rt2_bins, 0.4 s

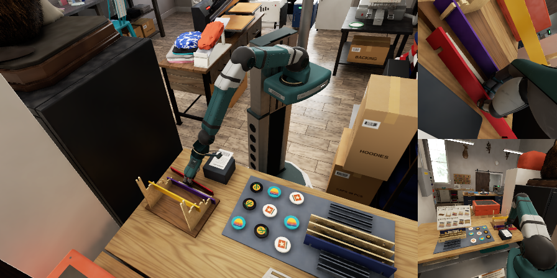R 99 -663 906, -26 -11 -96, 40 -91 0, 2, tips 16 40 123, 24 57 124, 6 57 124. Base. Camera 831 -872 1845, -67 31 -68, 52 84 -13

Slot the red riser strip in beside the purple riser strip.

0 129 127 142 128 128 128 255 129 135 125 127 124 126 128 124 126 128 128 128
